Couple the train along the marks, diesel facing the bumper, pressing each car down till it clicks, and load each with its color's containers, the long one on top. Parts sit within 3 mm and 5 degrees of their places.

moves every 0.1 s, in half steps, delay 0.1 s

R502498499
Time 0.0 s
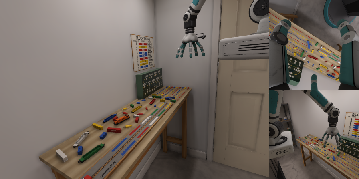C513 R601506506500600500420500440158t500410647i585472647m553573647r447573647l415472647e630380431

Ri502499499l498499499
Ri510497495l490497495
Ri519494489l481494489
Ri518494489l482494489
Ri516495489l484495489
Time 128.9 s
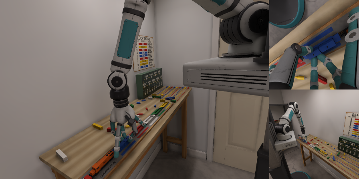C513 R486581380502600502415501553018t500482647i607466635m510514646r490513647l394465635e529427380

Rt500498500i502499499m502502500r498503500l498499498
Ri504499497m502502500l496499496
Ri504499497m501502500l495498495
Ri504499496r499501500l495499496
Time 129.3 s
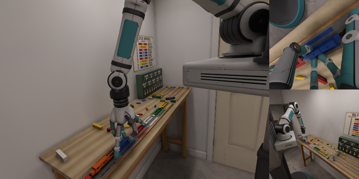C513 R486581380502600502415501553023t500480647i607465635m511515646r489516647l392465633e529427380

Ri505498496l496499497
hold
Ri506498494
Ri504499496
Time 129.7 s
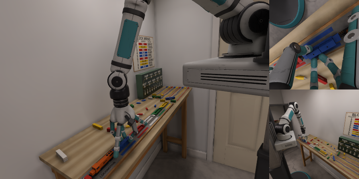C513 R486581380502600502415501553024t500480647i610464632m512516646r488516647l387463629e529427380

R503496500i503499497
R504482502i504499496
R510468510500502500500t500499500m501501500r500501500
R530468545500508500500i503499497
R551478584500516500500
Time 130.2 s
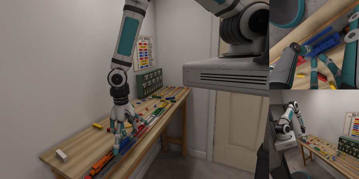C513 R486578381502600502415501553025t500480647i611464631m512517646r488516647l387463629e531424380

R566486608500522500500
R571492616500522500500
R574494617501522502500
R574496617501522502500
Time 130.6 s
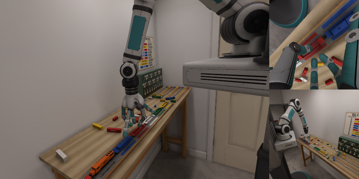C513 R499575402502600501423501564026t500479647i612464630m513517646r488517647l387463629e537419393

R574496617500522500500
R573496618500522500500
R573496618502522499500
R573498618503522500500
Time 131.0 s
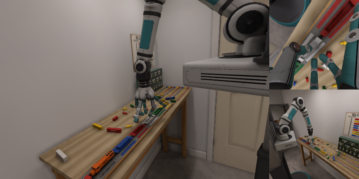C513 R514575427501600500435501576026t500479647i612464630m513517646r488517647l387463629e546417409

R573498618503522500500
R573500618502522499500
R573500618502522499500
R572500621502522499500
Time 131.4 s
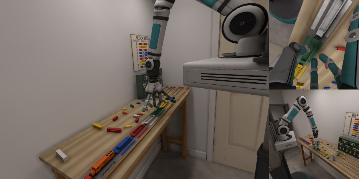C513 R531575455501600500450500586026t500479647i612464630m513517646r488517647l387463629e559418427

R574500619500522500500
R572500621500522500500
R571500619503522500500
R573502618503522500500
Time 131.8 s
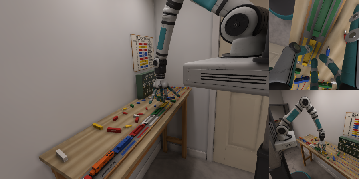C513 R544575477500600499463501593026t500479647i612464630m513517646r488517647l387463629e567421437

R574504617502522499500
R571504616502522499500
R567508610502520499500
R560512597500518500500
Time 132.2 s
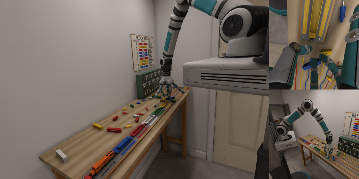C513 R561576505500600500480500598026t500479647i612464630m513517646r488517647l387463629e579431450

R542518566500514500500
R523520535
R507512510
R501502502
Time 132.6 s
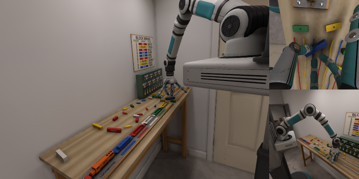C513 R569580518500600499488501599026t500479647i612464630m513517646r488517647l387463629e583438456

hold
hold
hold
R500498497
R499498496
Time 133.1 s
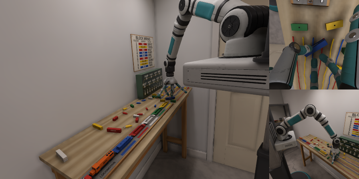C513 R568580518500600499488501599026t500479647i612464630m513517646r488517647l387463629e583438456

hold
hold
hold
R502510499
R503520498500502500500
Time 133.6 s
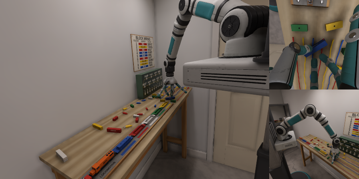C513 R568580518500600499488501599026t500479647i612464630m513517646r488517647l387463629e582438455

R503522498
R502516499t500502500i501499499m499499500r501498500
R502512499t500505500m497496500r503496500
R502506499t500505500
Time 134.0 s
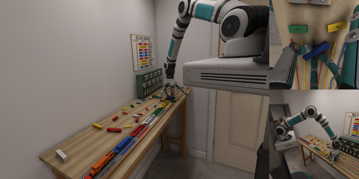C513 R569585518500600499488501599026t500479647i612464630m512517646r488517647l387463629e582441457

Rt500505500m497496500r503496500
Rt500505500m497496500r503495500
Rt500501500m497496500r503495500
Rt500502499m499499499r501498499
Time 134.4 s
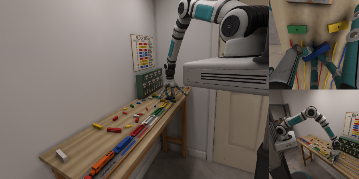C513 R569586518500600499488501599016t500485647i612463630m510514647r491513647l387463629e582442457

Rt500503498i499501501m499499498r501498498l502500501
Ri498501502l503501502
R500496497i497501502m500499499l503501502
R500482497i497501502l504501504
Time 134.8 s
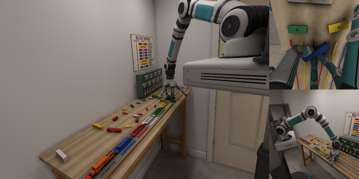C513 R569586518500600499488501599016t500485647i611464631m509513646r491513647l390464631e582442457

R497464492
R481450467500494500500i497501503l503501503
R463446435500488500500l501500500
R446456408500482500500
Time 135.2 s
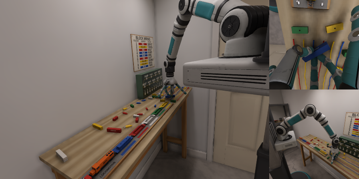C513 R567579515500600499487501599016t500485647i608465633m509513646r491513647l393465634e582436454

R436472394500480500500m501498500l500500499
R433484386500480500500i501500499l501501501
R433488386500480500500
R434490388498478501500
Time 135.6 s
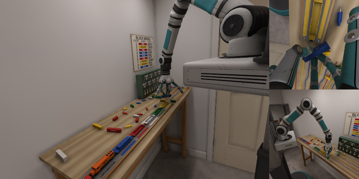C513 R554573494501600500473500596016t500485647i606466635m510513647r491513647l394465634e574424443

R434492388498478501500i499500501m499499499
R434494388498480501500
R434494385498480501500
R434496385498480501500i501499499r500497499
